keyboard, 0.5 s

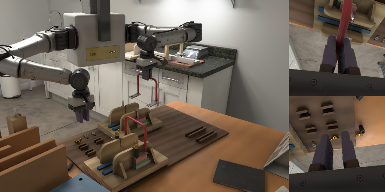R -247 488 988, 0 100 0, -75 0 -66, 18. L 23 377 1248, 3 100 9, -70 9 -71, 9. Base. Camera 698, 1 36 93, 100 -3 0

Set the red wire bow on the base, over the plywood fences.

L> a50 f24 w45 i1 e3 l1 x9
